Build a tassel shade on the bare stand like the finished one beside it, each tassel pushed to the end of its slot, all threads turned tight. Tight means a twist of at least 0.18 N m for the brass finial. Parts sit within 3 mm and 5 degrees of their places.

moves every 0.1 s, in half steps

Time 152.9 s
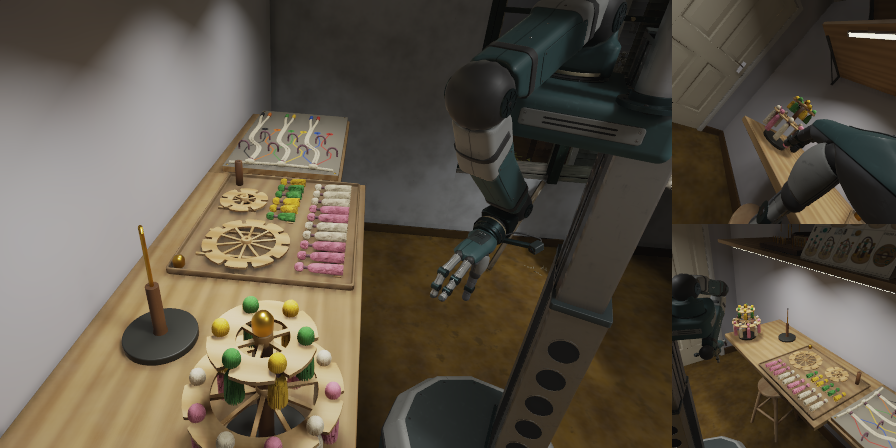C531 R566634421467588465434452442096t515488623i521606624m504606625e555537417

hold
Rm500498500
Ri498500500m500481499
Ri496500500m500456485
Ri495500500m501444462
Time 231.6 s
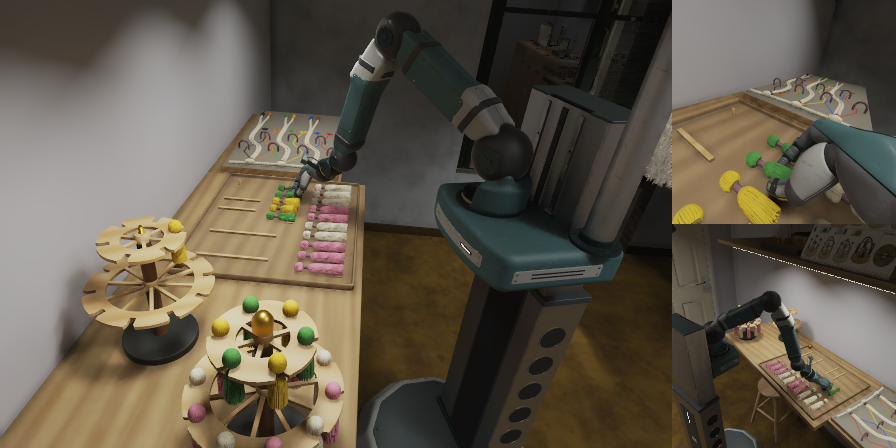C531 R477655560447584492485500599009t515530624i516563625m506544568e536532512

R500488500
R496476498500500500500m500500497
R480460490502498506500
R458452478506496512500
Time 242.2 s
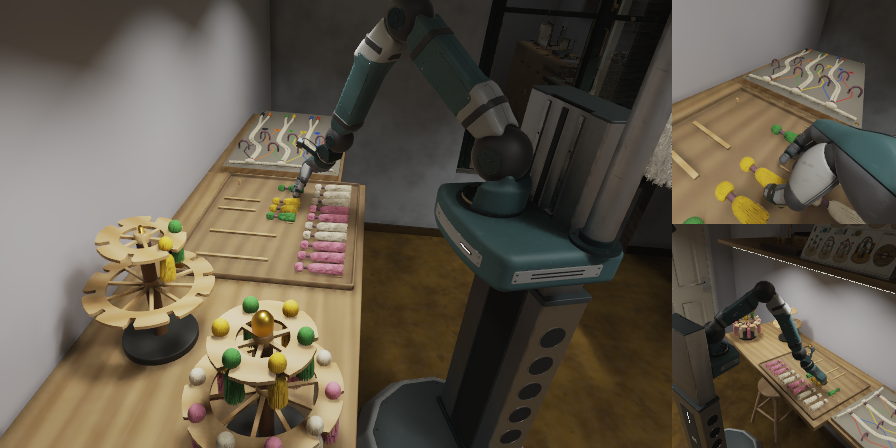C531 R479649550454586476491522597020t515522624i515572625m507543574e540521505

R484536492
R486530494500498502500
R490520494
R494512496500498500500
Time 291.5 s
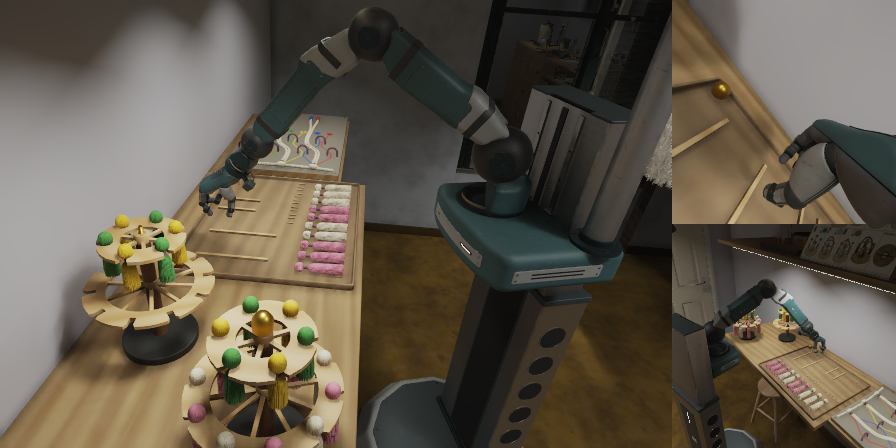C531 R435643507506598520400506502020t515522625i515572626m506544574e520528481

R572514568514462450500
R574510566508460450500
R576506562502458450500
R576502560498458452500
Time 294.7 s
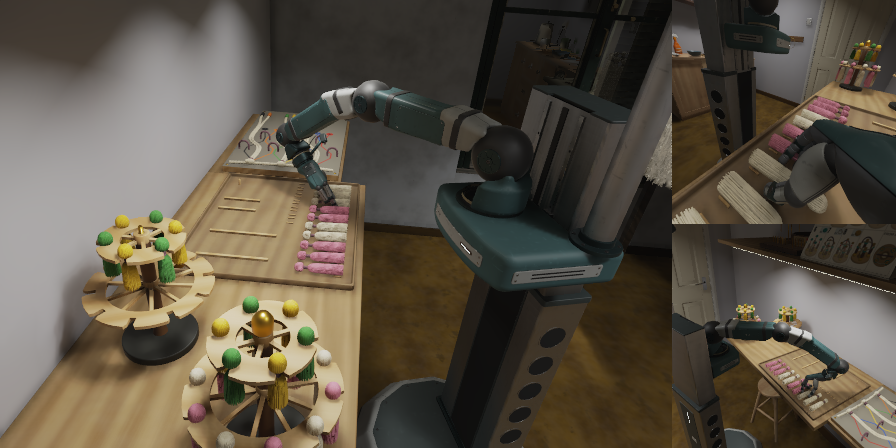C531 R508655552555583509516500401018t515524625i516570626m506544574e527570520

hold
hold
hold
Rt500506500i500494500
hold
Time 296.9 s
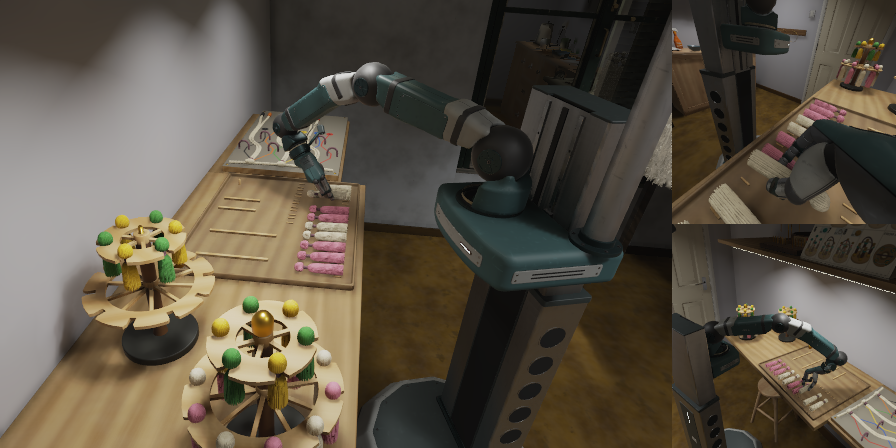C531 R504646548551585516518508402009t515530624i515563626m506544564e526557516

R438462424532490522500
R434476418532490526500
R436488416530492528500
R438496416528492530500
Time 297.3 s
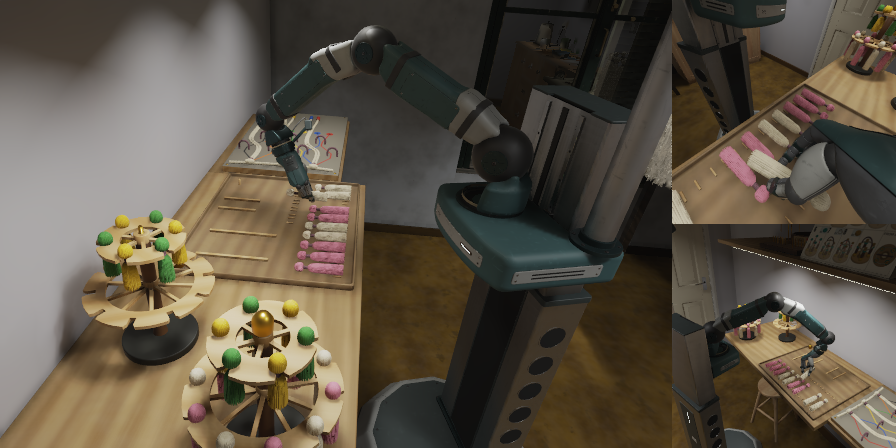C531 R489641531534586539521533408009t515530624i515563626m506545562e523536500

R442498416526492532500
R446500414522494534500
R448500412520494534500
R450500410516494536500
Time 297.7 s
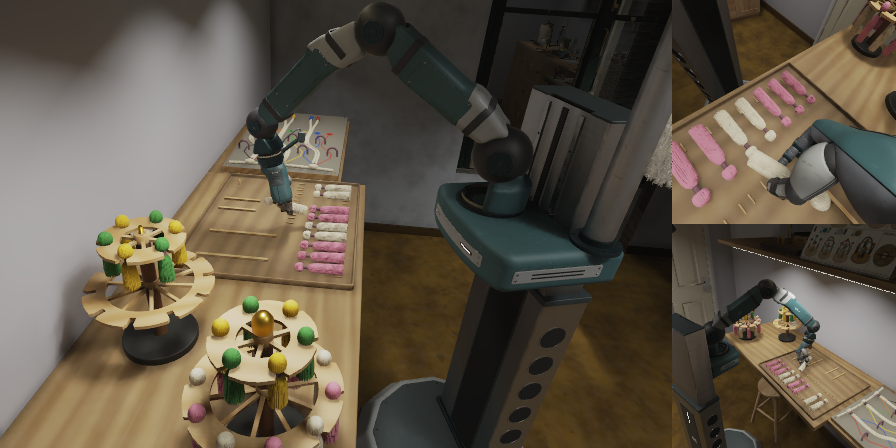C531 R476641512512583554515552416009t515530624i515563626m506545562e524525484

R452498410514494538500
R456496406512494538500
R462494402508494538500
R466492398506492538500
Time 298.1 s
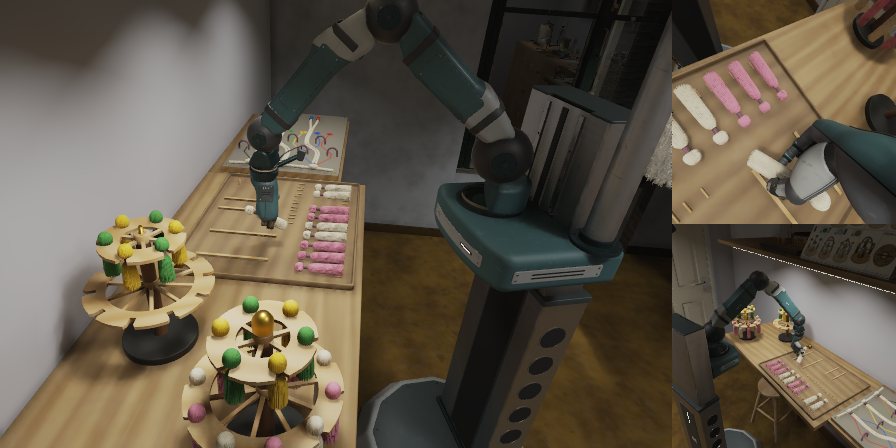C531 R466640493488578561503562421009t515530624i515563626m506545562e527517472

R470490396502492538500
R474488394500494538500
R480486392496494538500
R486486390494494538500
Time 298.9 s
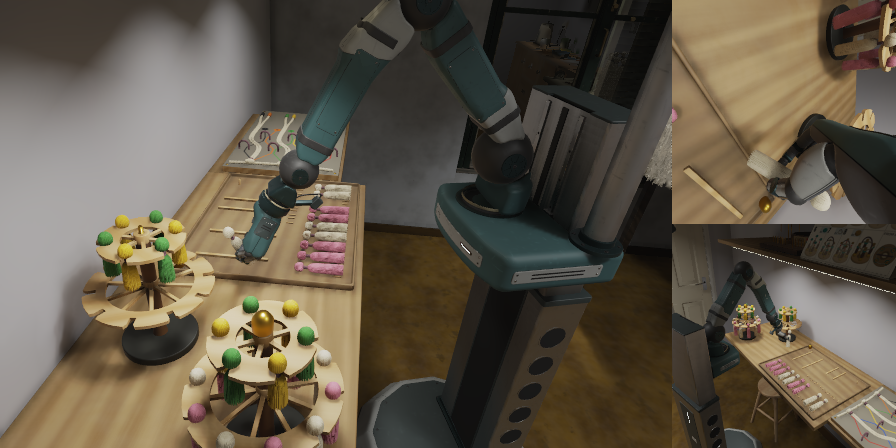C531 R458635450444564553480551416009t515530624i515563626m506545562e536509453

R516514390482490534500
R518520390478490532500
R508518406482490526500
R486512434488492516500
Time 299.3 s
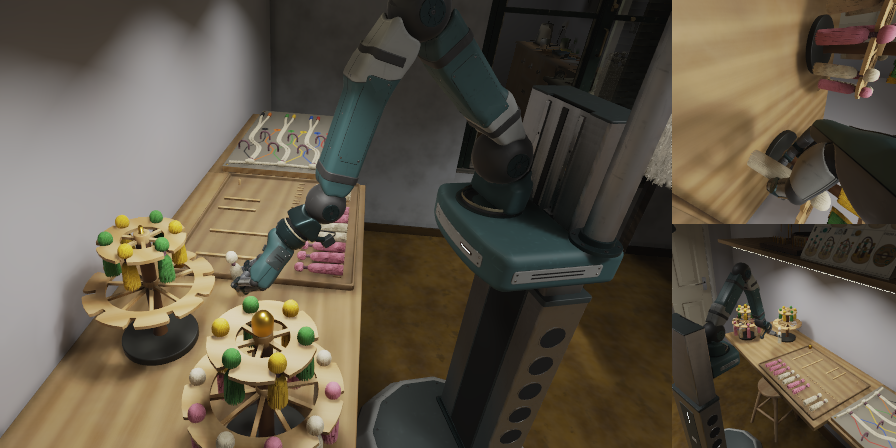C531 R460637429428556540476534409009t515530624i515564626m506545562e533513443

R476506462
R484504482
hold
hold
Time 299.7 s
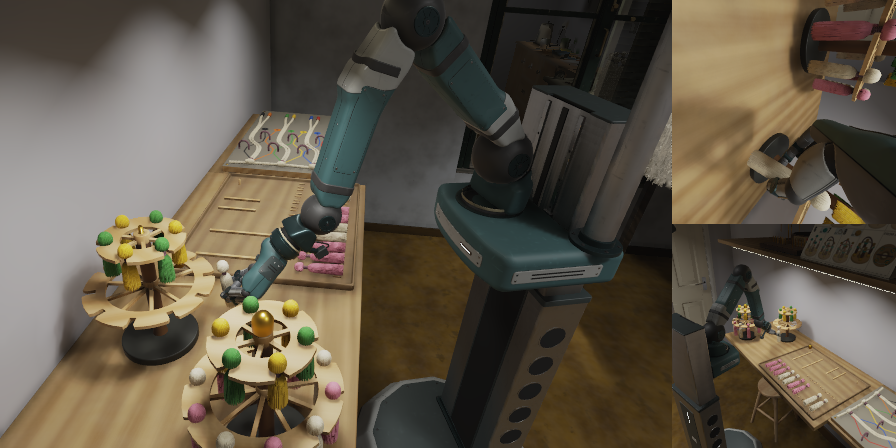C531 R457638424425555538477532408009t515530624i515563626m506545562e531515441

hold
R496500498
R490500494502498500500
R484500492
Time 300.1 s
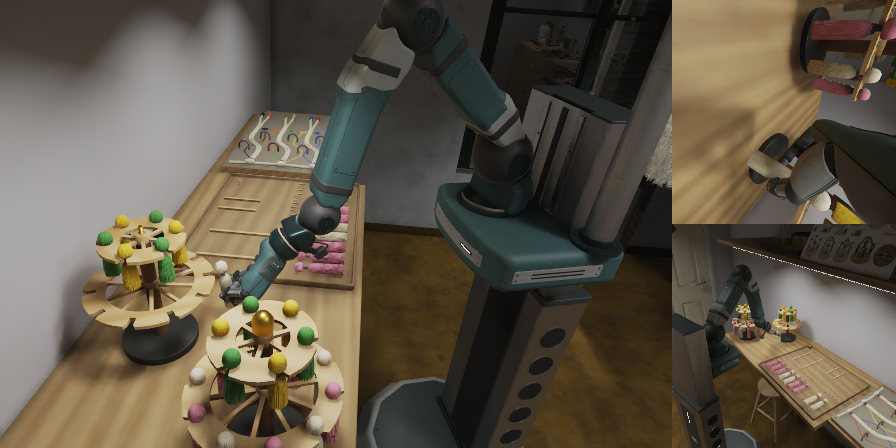C531 R456638423425555537477532408009t515530624i515563626m506545562e531515440

R480500490502498498500
R478500492
R478498492
R478500492
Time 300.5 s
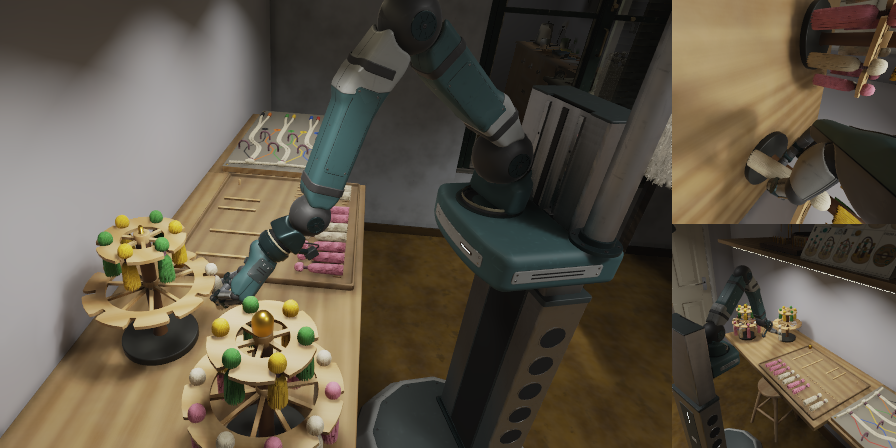C531 R452638421425555537478533408009t515530624i515563626m506545562e530517440

R480498490
R492500482496502498500
R502498476492504496500
R508500472490504494500
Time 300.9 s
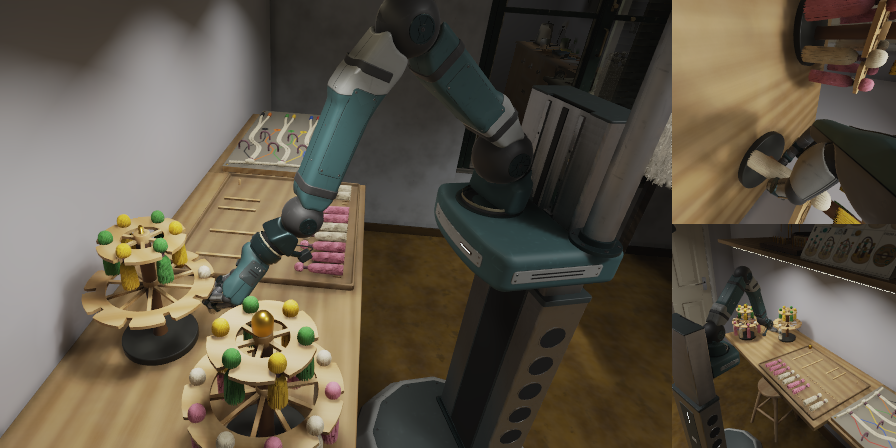C531 R450638418427557537478531407009t515530624i515563626m506545562e529517439

R506498470488504496500
R504500470488504496500
R502500470488504498500
R502500470490502498500
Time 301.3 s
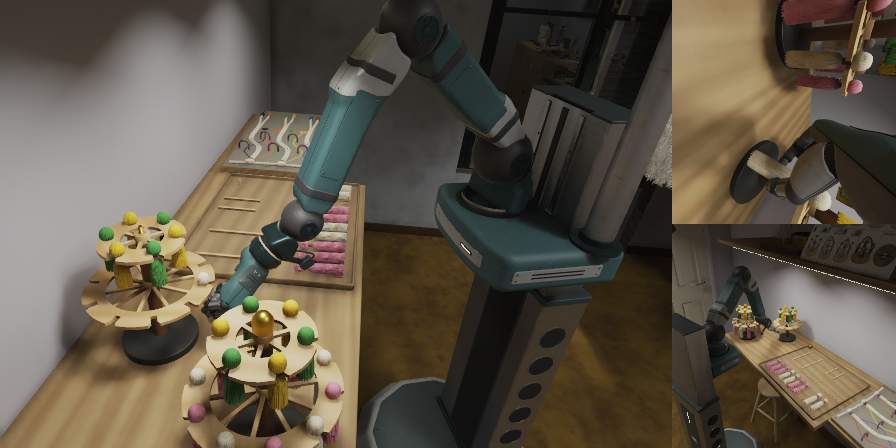C531 R451638412429562534475524406009t515530624i515563626m506545562e530518437

R500500470490502498500
R498500476492502500500
R498500482494502500500
hold
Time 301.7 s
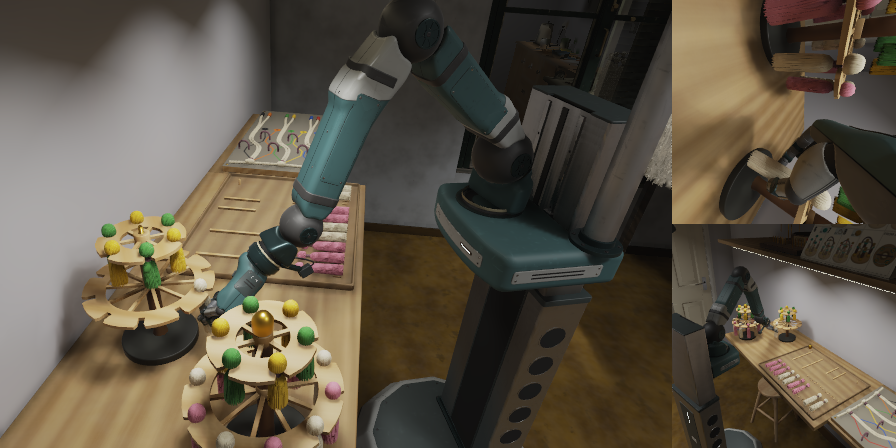C531 R450638407430564532474519405009t515530624i515563626m506545562e530519435

hold
hold
Rt501510498i502489497
Rt500503499i500496499
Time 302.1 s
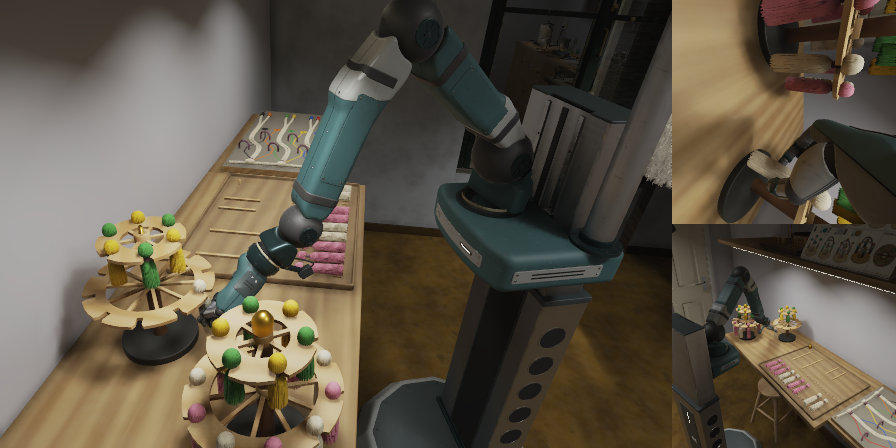C531 R450638407430564532474518405010t515530625i515564626m506545562e530519435

Rt500499500i500501500
Rt500497500i500503500
Rt500496500i500505500
Rt500492500i500508500m500499505
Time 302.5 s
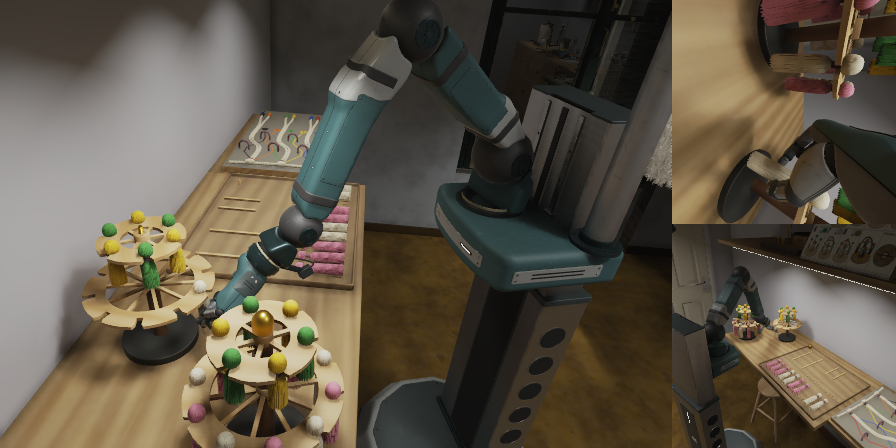C531 R450638406430564532474518405015t515526625i515568626m506545562e530519435

Rt500495500i500506500m500499506
Ri500503500m500501507
Rm500500506
Rm500500502
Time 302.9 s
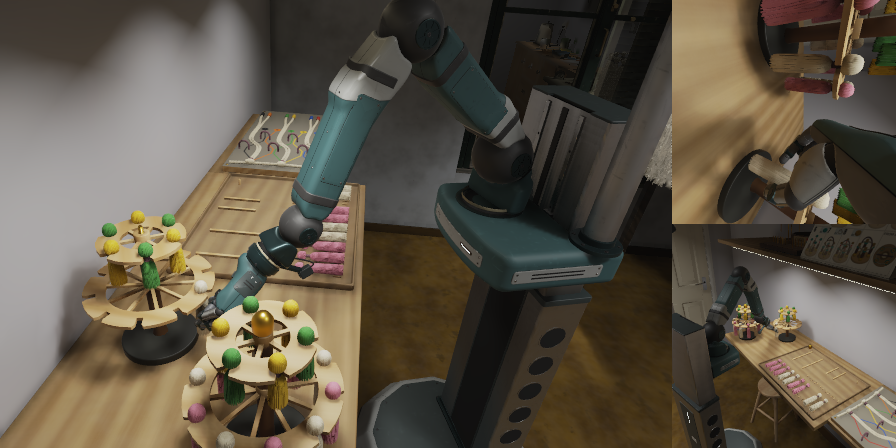C531 R450638407430564532474518405021t514522625i515572626m506544570e530519435

Rt501500500m500500502
Ri500499500m500500502
hold
Rm500500502
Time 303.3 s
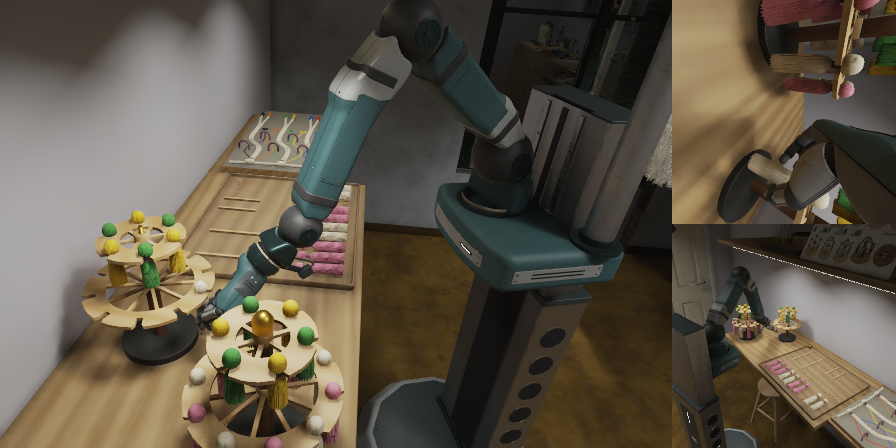C531 R450638407430564532474518405021t515522625i515572626m506544572e530519435

hold
Rm500500501
Rm500499501
R504500498
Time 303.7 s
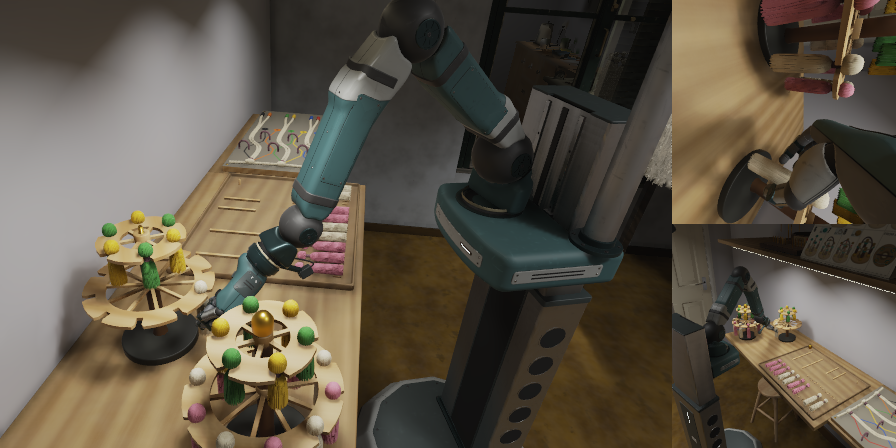C531 R450638406430564532474518405021t515522625i515572626m506544574e530519435

R514500492500498500500
R526500494502496500500
R542500512506496496500
R546500538510498492500
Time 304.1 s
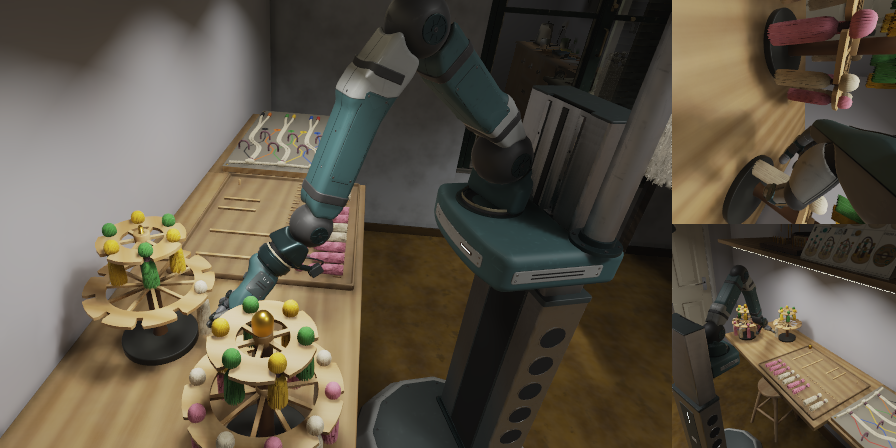C531 R457638407431565531477521405021t515522625i515571626m506543574e532517434

R532502572514502488500
R516502598518506484500
R512502610520508482500
R516500614518510480500
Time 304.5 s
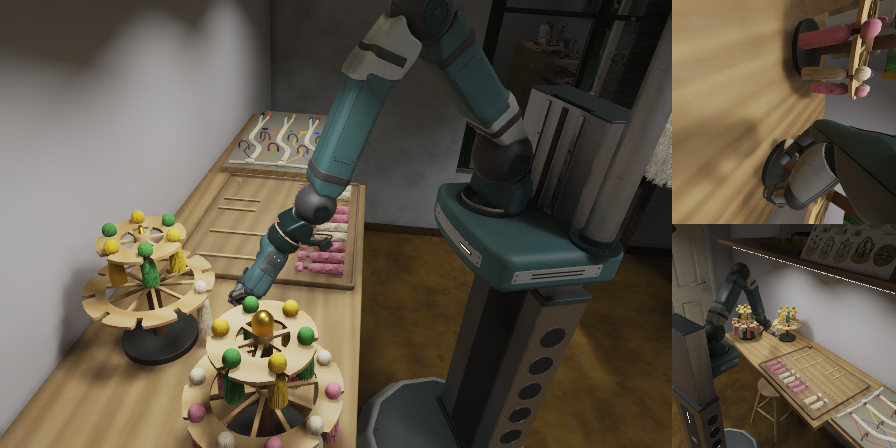C531 R462639427439567542476535410021t515522625i515571626m506543574e534512442

R522498614518510478500
R526494612516510478500
R532494612516508478500
R536494610514508476500
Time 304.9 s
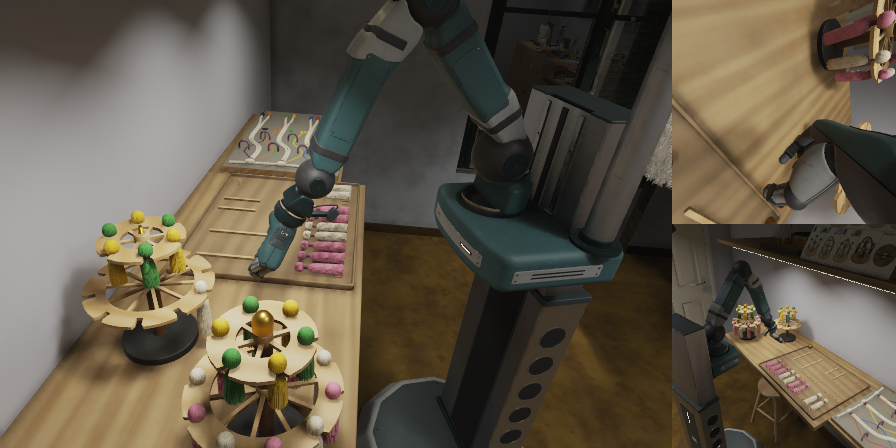C531 R468638449453570553478549416021t515522625i515571626m506543574e537508451

R538494610512508474500
R538496612512508472500
R538498612510508470500
R536500614508508468500
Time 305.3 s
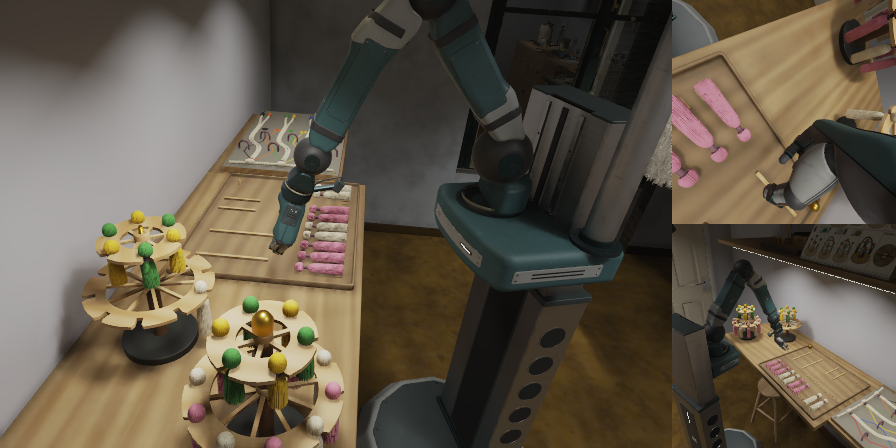C531 R477637471470574561484559421021t515522625i515571626m506543574e540505460

R534502614504508468500
R532506616502508468500
R530508616498508466500
R528508616496508466500
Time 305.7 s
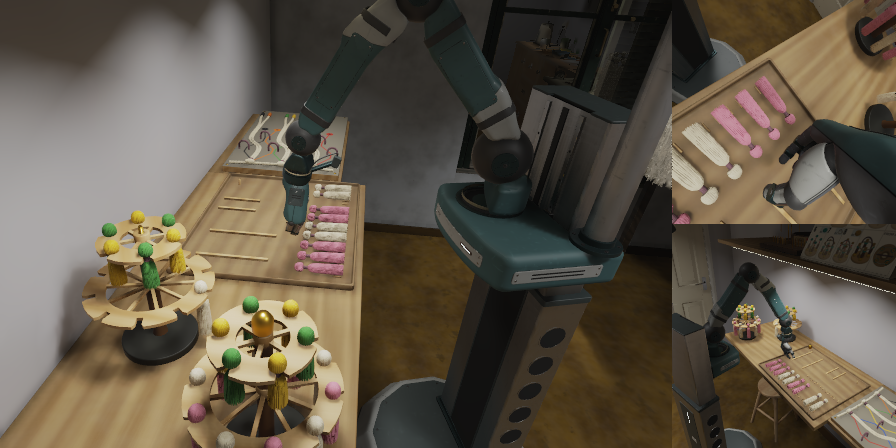C531 R484639494491578562494562422021t515522625i515571626m506543574e538508470

R526508616492506468500
R526508616490506468500
R526510616486508470500
R524510614484508472500
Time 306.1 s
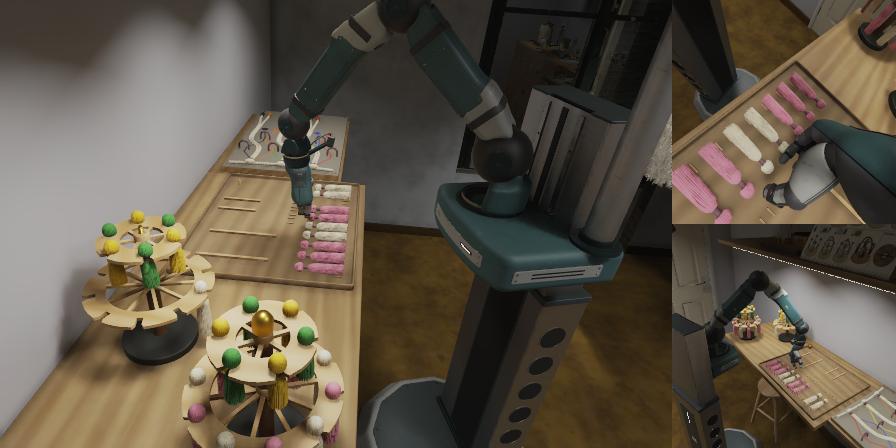C531 R491641517511582556504556417021t515522625i515571626m506543574e534515484

R524510612482506474500
R524510610480506476500
R524510608480508478500
R526508608478508482500
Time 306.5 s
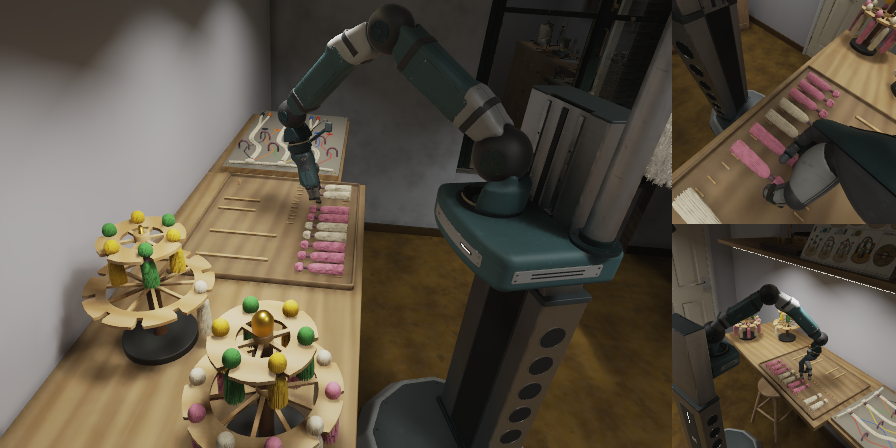C531 R497643541528586542508542410021t515522625i515571626m506543574e531527501

R530506606478506484500
R532504598478506486500
R526502576482506488500
R518502550488504492500
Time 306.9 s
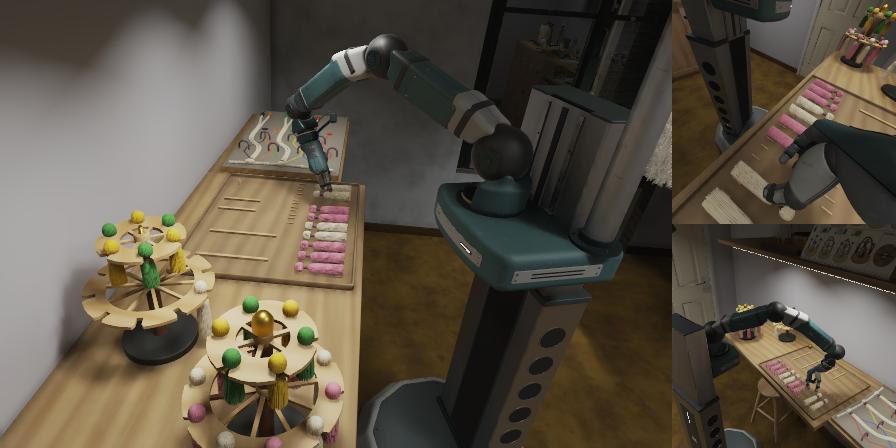C531 R504643559538588528507527404021t515522625i515571626m506543574e532544516

R506500522
hold
R496500496
R498500498500500500500
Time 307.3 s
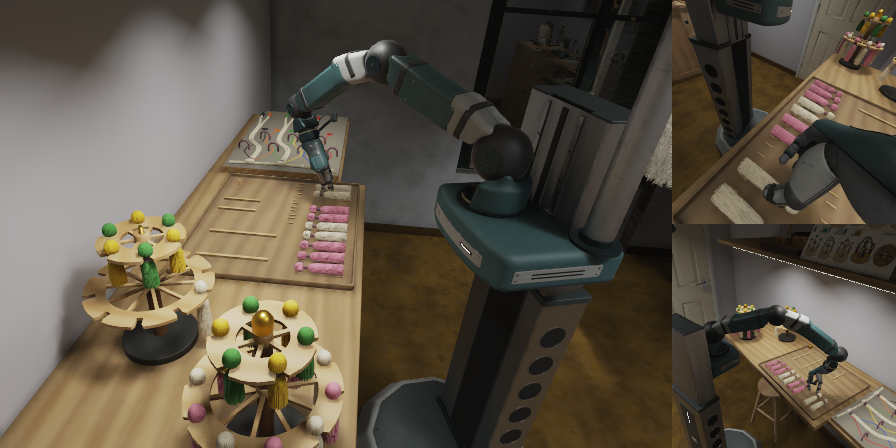C531 R505644561538589526507526404021t515522625i515571626m506543574e532547519

hold
hold
R504512500500502500500t500502500i500498500
R508524504
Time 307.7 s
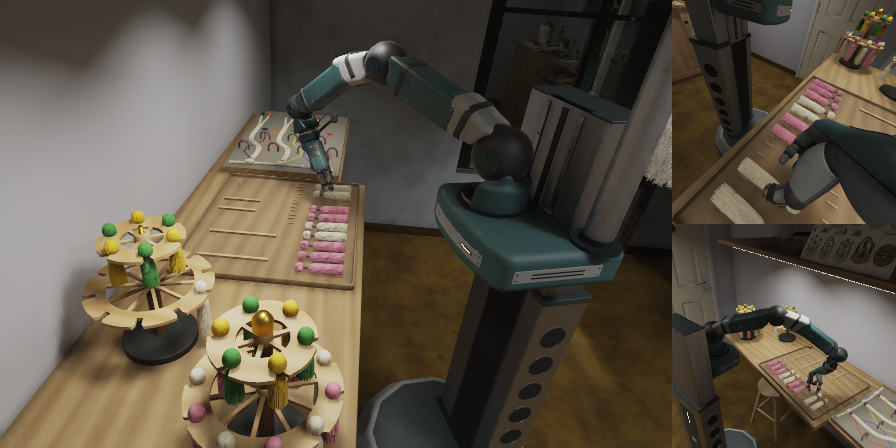C531 R505645561539589526507526404019t515523625i515571626m506543574e532548519

R514536508500504500500
R514538510
R514538508500504500500
R510530506
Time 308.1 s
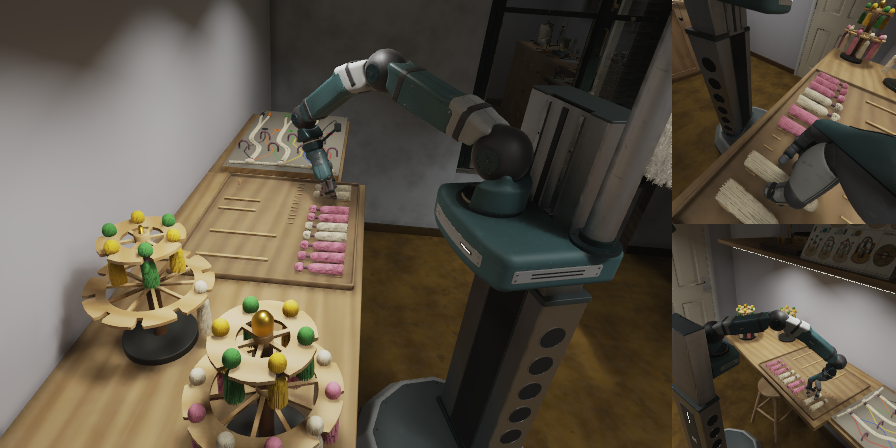C531 R508653563539588525504525403018t515524625i515570626m506543574e533552521

R508522504500502500500
R504512504
R502506502
hold
R500504500
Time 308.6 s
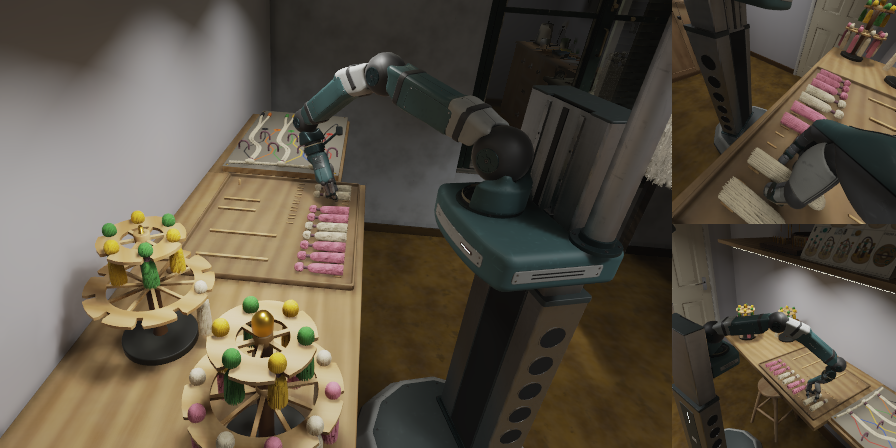C531 R509655563539589525504525403017t515524625i515569626m506543574e533554522

Ri500501500
Rt500505500i500494500
hold
Rt500505500i500494500
Rt499505500i500494500
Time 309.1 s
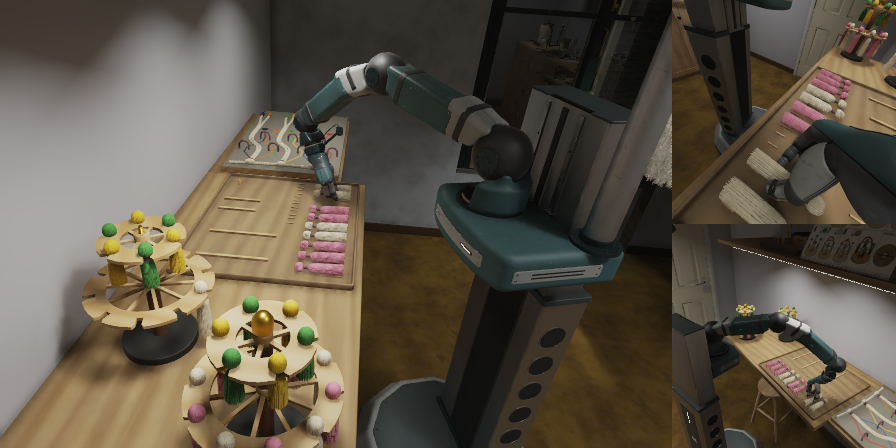C531 R509655563539589525504525403011t516528625i516564626m506543574e533554522

Rt500503499i500496499
Rt500507498i501492498m500500498
Rt501512496i502488495m500500497
Rt501513496i502487495m500500497
Rt500511497i501489496m500500497
Rt500506498i501494498m500500497
Rt500505499i501495499m500500497
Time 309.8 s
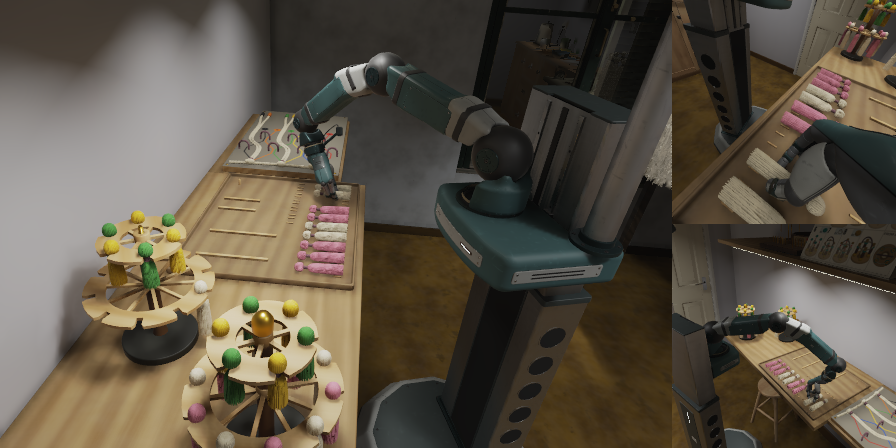C531 R509655563539589525504525403009t516529624i515562625m507544570e533554522

Rm500500497
Rm500500497
R500498500t500507498i501493498
R500488500t500510497i501490497m500501498
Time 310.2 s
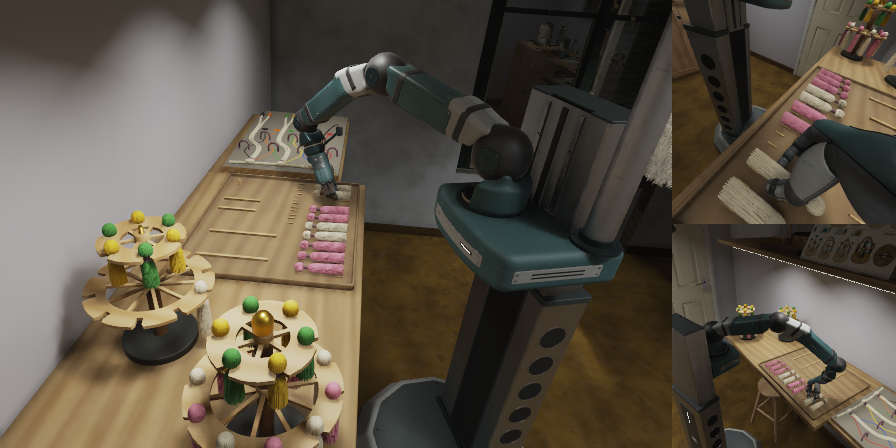C531 R509655563539589525504525403010t516528624i516563625m507544566e533554522

R496476498502500502500m500501498
R478464486510498506500i501490497m500501498
R454460472518496512500t501510498m500501498
R430470456526492520500
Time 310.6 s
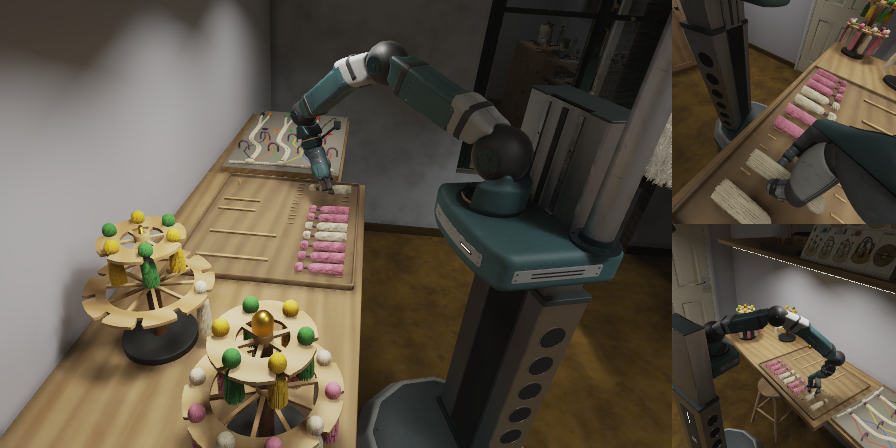C531 R504649561535588531504532405010t515529624i515563625m507545564e533546518

R416484444530490526500
R410490438532490530500t501512497i502487496
R412486438530492532500t502514496i503485495
R418480436526492532500t502517495i503483494
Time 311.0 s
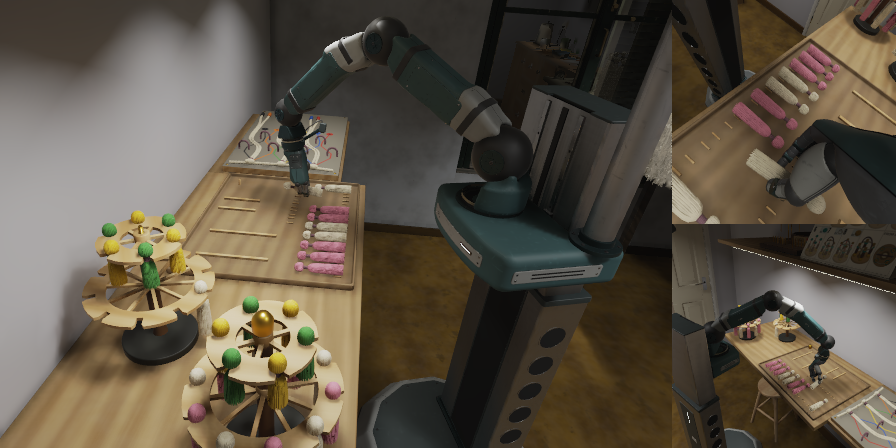C531 R485646549515584552501553415010t515529624i515562625m507545563e529533504

R420478434524492534500t502519494i503481493
R422480428522492536500t502521493i503479492
R424480424520492536500t503522492i504478491
R426482418518492536500i504478492
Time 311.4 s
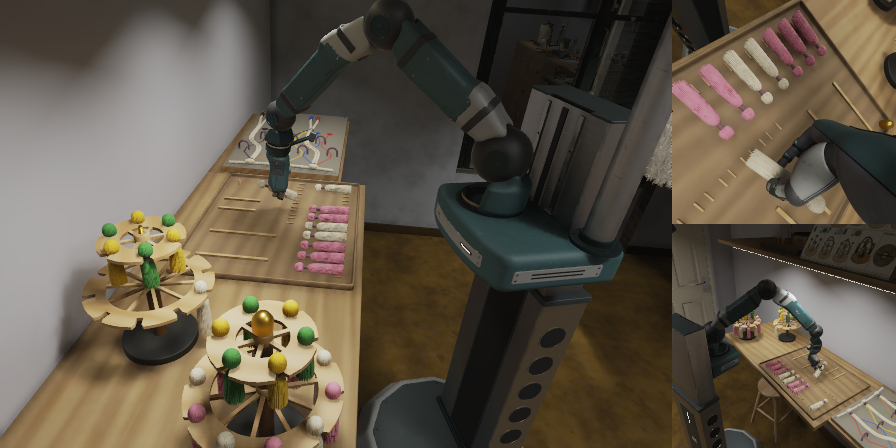C531 R468641535492575565491565424009t515530624i516562625m507545563e529523492

R428486414514490538500
R432490408512490540500
R438490404510490540500
R444494400508490540500
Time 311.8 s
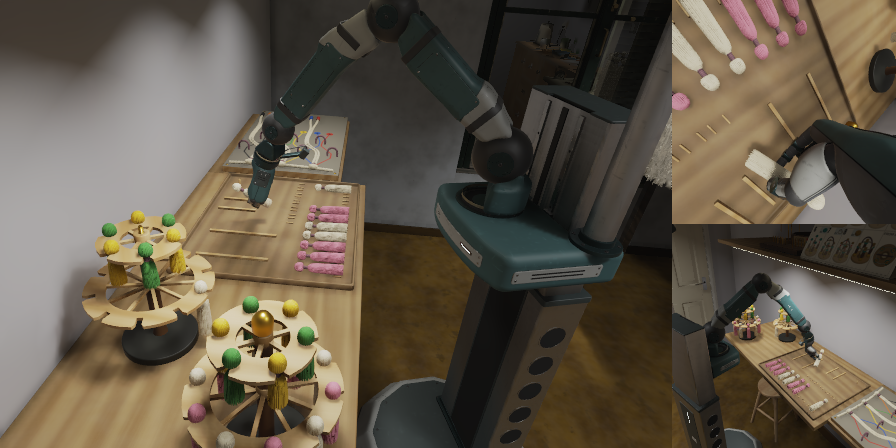C531 R453638518468564570477567429008t515531624i517562626m507545563e529518481

R448498398506490540500
R454502394502490542500
R460504390500488542500
R470508388498488542500
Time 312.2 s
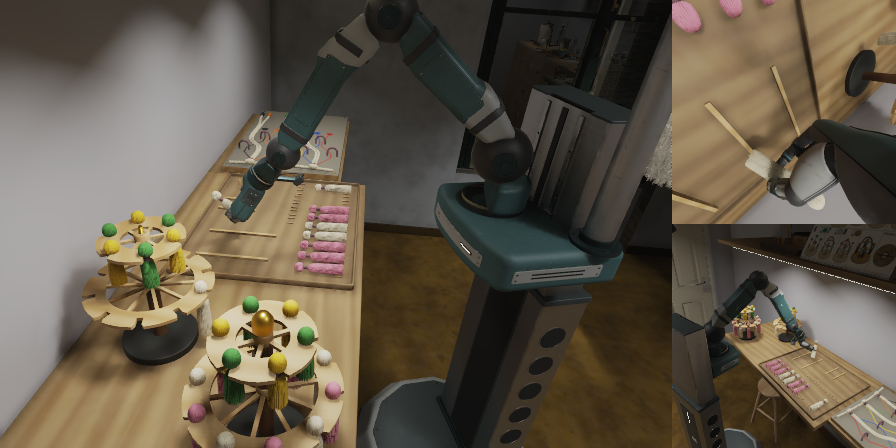C531 R443637497447549569464560429008t515531624i517562626m507545563e526518472

R478512386496488542500
R484512386494486542500
R492512384492486540500
R502508384490484540500
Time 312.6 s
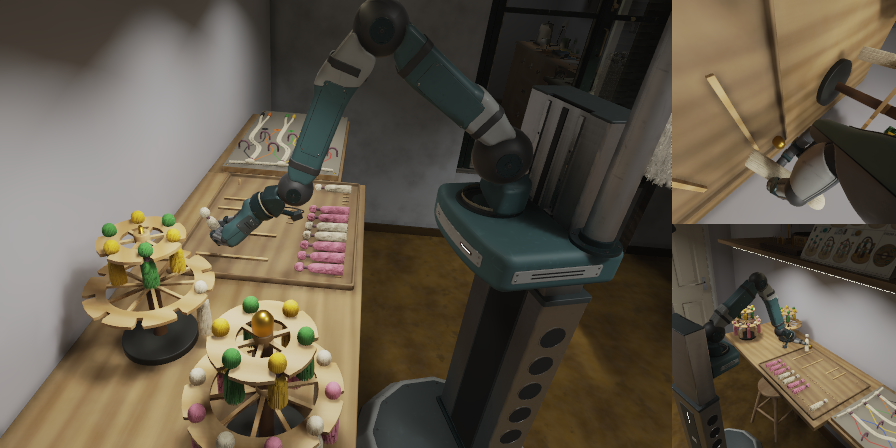C531 R439638474429534562455545423008t515531624i517562626m507545563e521523462

R510506384488484540500
R516504386486482540500
R516502390486482536500
R506500410490484524500
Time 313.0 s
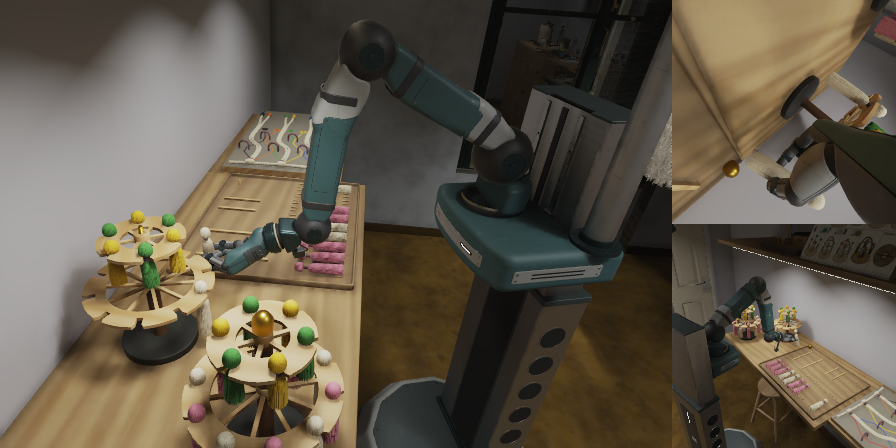C531 R441638451415518550455525414008t515531624i517562626m507545563e515531451

R494500434496488510500
R492500464t504518494i502480492m500500499
Rt503511497i501487495
R498500496500500502500t503508498i501490497
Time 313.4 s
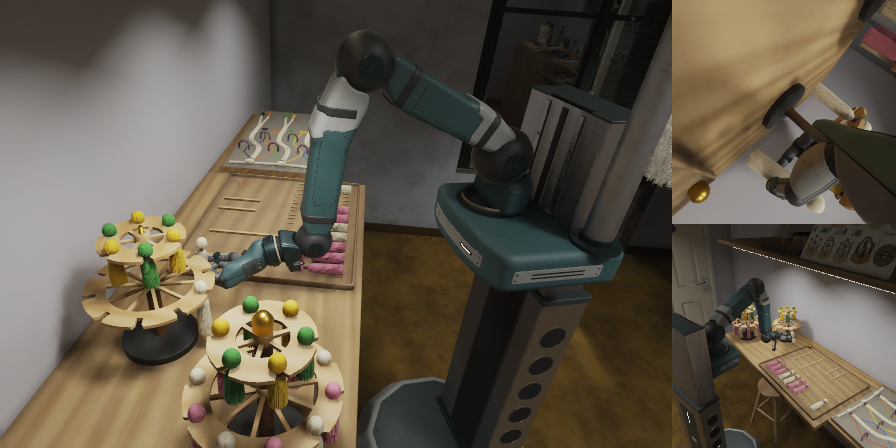C531 R440638442412515545459521411009t517530624i515562625m507545562e515534447

Rt501509498
R500500500500500500500
R500500500i501490497
R498500496506498498500
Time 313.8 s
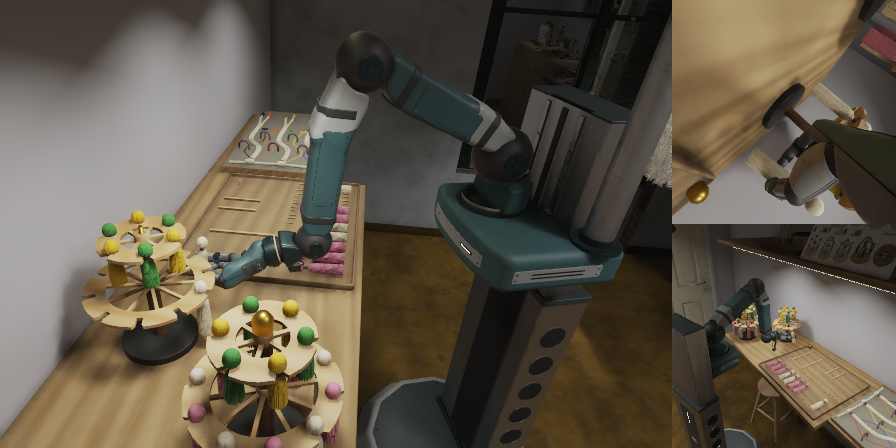C531 R440638442412515545459521411010t517529624i516562625m507545562e514534447

R496502488514494496500
R492502480516492496500
R490502476512492496500
R490502476508494496500
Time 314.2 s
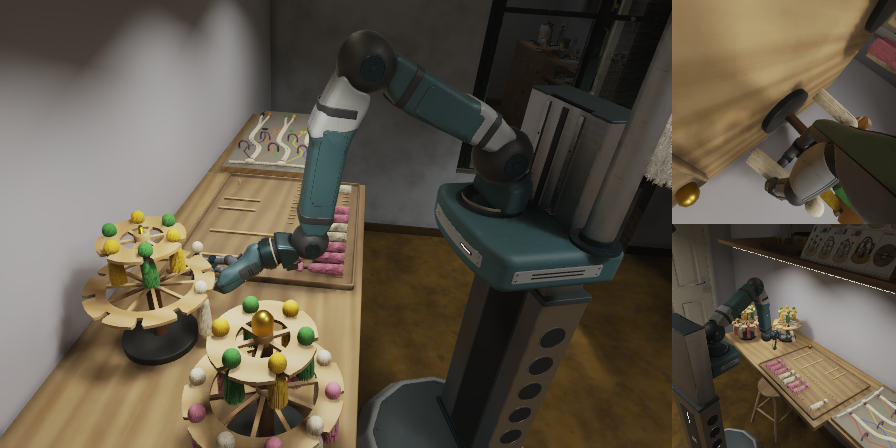C531 R438639438410513542463530412010t517529624i515562625m507545562e515534445

R490500476504494498500
R490500478502496498500
R496500478500496496500
R510500480502496492500
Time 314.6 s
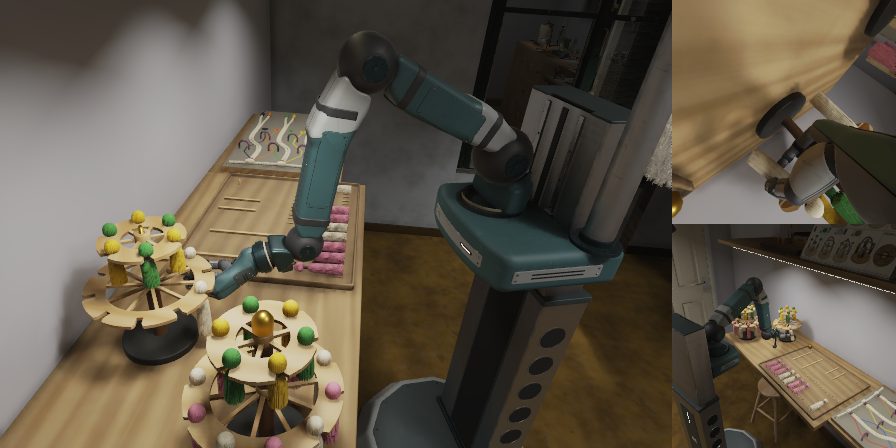C531 R436639434409514539467533412010t517529624i515562625m507545562e516533443

R522498482502496490500
R528498484502496488500t499510497
R528498484500496488500
R526498480498496486500
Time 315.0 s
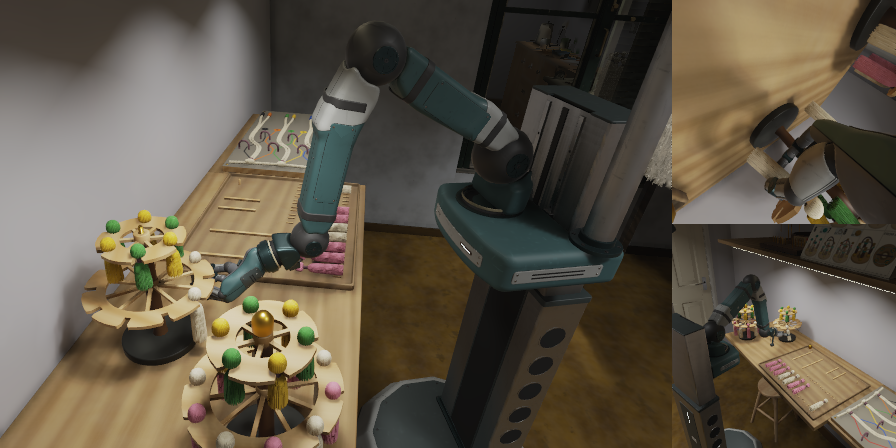C531 R442639430409520537472536411010t517529624i515562625m507545562e519529442

R524498478498498486500
R522498476496498488500t499511497i502489497
R520498476494498488500t499510498i502490497
R518498474492500488500
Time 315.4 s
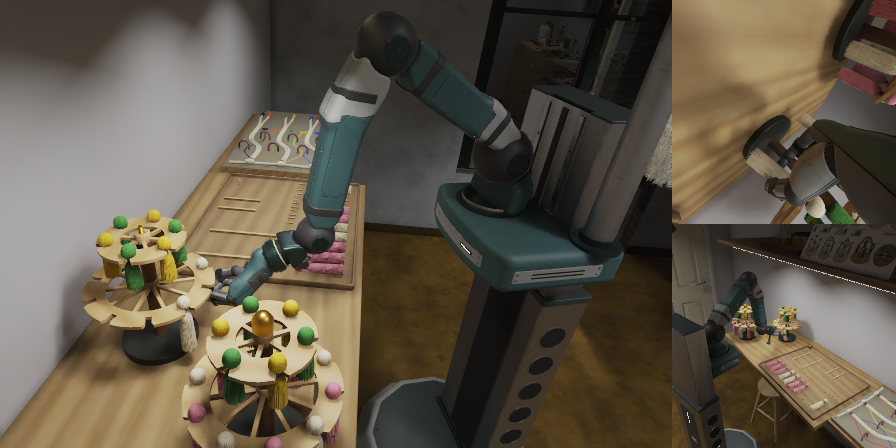C531 R446639425411530535477536410010t517529624i516562625m507545562e522525440

R518496472490500488500t499511497i502489496
R516498470490500490500t498510497i501490497
R514498468490500492500
R510498468488502492500
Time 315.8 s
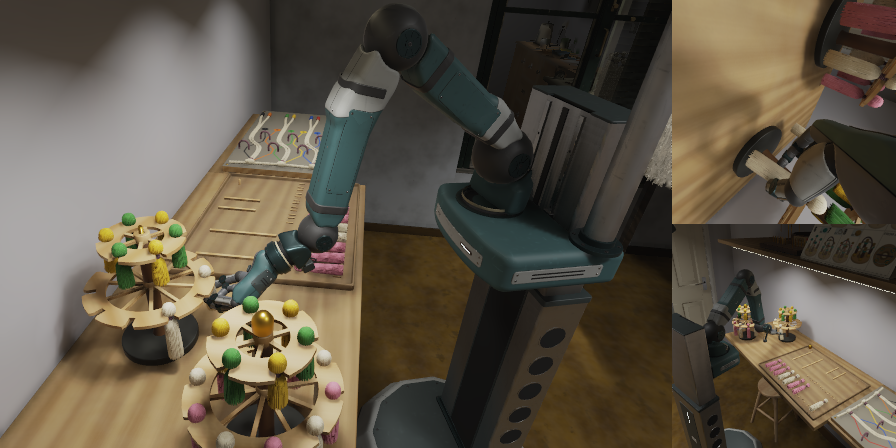C531 R450639419414538533479531407010t515529624i515562625m507545562e525522438

R508498468488502494500
R506498468488502496500
R506498468488500496500
R502498466488500498500t502510497
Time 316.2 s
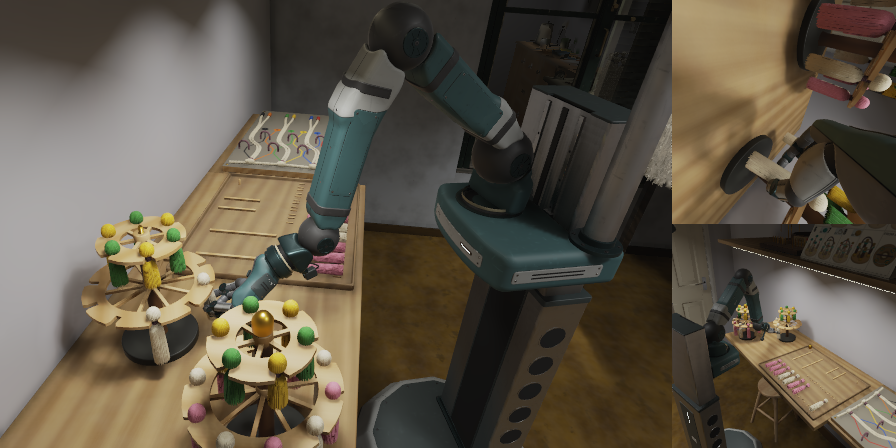C531 R451638413415544530479523405010t514529624i515562625m507545562e527522435

R500500466490500498500
R500500474492500500500
R500500480494498500500
hold
